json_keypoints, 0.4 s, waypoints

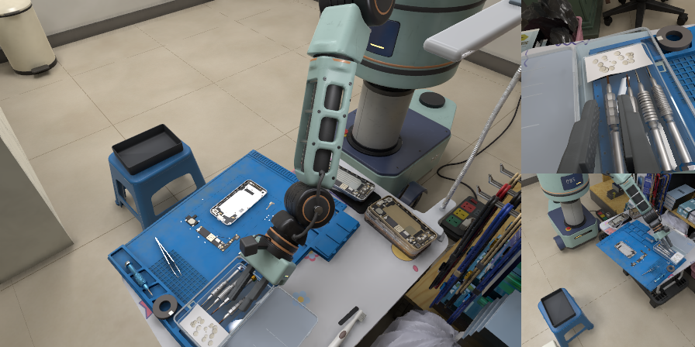R 812 271 455, 82 8 -56, 9 -100 0, 18. Camera 945 521 1083, -44 -55 -71, -77 63 -1
{"arm": {"points": [713.6, 261.6, 522.5, 810.7, 289.8, 455.1, 814.3, 251.9, 455.2]}}

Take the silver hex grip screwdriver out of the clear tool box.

{"arm": {"points": [713.9, 261.4, 517.7, 811.0, 289.6, 450.3, 814.6, 251.8, 450.4]}}
